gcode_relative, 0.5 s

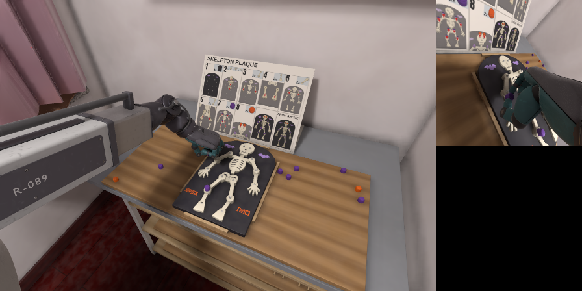R 658 141 824, -1 0 -100, 77 -64 -1, 0, tips 18 33 104, 18 61 104, 6 34 81, -8 30 73, -18 32 66. Base. Camera 296 -323 1382, 49 57 -66, 72 -69 -6

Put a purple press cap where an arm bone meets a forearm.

G91 G1 X15.5 Y-10.6 Z-6.0 A0.0 B0.0 C0.0 S0.2
